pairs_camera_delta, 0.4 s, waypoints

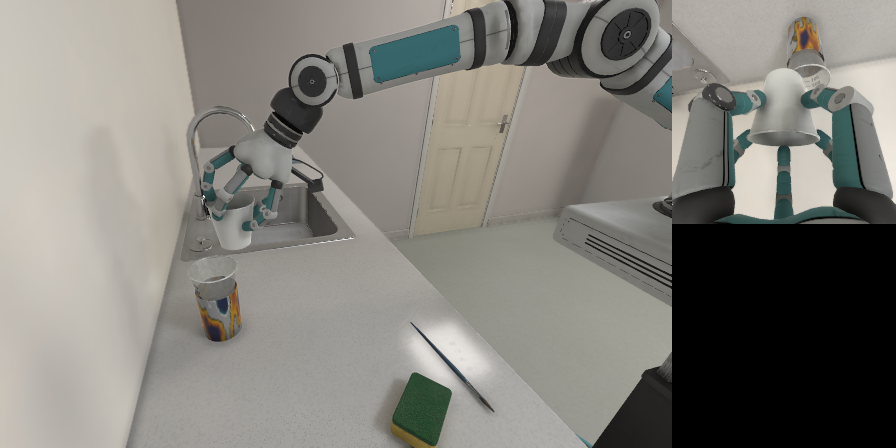R -182 -31 547, -60 73 33, -61 -14 -78, 70, tips 0 -45 146, 42 -13 146, 26 36 146, -24 32 145, -43 -14 147. Camera 472, 3 -89 -45

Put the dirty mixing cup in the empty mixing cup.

position x=-32 y=+29 z=-36 rotation rx=+0.1 ry=+0.3 rz=+0.6 grip=-15 thumb thumb_x=+0 thumb_y=+4 thumb_z=-1 index index_x=-7 index_y=+0 index_z=-1 middle middle_x=-3 middle_y=-6 middle_z=-1 ring ring_x=+2 ring_y=-1 ring_z=+0 little little_x=+8 little_y=+1 little_z=-2
